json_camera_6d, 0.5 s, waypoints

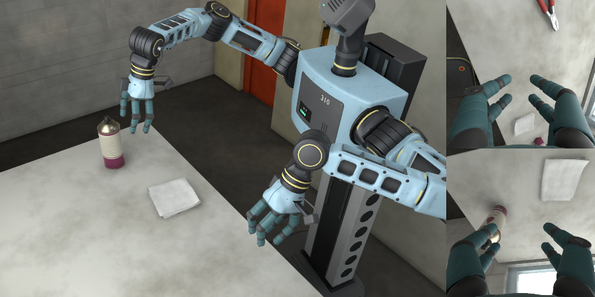R -242 -78 1124, -25 83 50, 46 56 -69, 72, tips 19 -44 131, 19 44 132, -19 44 131, -19 -44 131. L 91 184 886, -36 82 44, -81 -5 -58, 28, tips 19 22 131, 19 -22 131, -19 -22 131, -19 21 131. Camera 847, 3 -78 -62
{"right": {"position": [-0.242, -0.078, 1.124], "rotation": [0.855, -0.056, 0.516, 0.455, 0.558, -0.694], "gripper": 0.072, "thumb": [0.019, -0.044, 0.131], "index": [0.019, 0.044, 0.132], "middle": [-0.019, 0.044, 0.131], "ring": [-0.019, -0.044, 0.131]}, "left": {"position": [0.091, 0.184, 0.886], "rotation": [0.458, 0.564, -0.687, -0.813, -0.048, -0.581], "gripper": 0.028, "thumb": [0.019, 0.022, 0.131], "index": [0.019, -0.022, 0.131], "middle": [-0.019, -0.022, 0.131], "ring": [-0.019, 0.021, 0.131]}}

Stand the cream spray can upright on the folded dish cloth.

{"right": {"position": [-0.316, -0.124, 1.165], "rotation": [0.853, -0.053, 0.519, 0.454, 0.567, -0.688], "gripper": 0.095, "thumb": [0.019, -0.056, 0.131], "index": [0.019, 0.056, 0.132], "middle": [-0.019, 0.056, 0.131], "ring": [-0.019, -0.056, 0.131]}, "left": {"position": [0.091, 0.183, 0.886], "rotation": [0.458, 0.563, -0.688, -0.813, -0.048, -0.580], "gripper": 0.028, "thumb": [0.019, 0.022, 0.131], "index": [0.019, -0.022, 0.131], "middle": [-0.019, -0.023, 0.131], "ring": [-0.019, 0.021, 0.131]}}
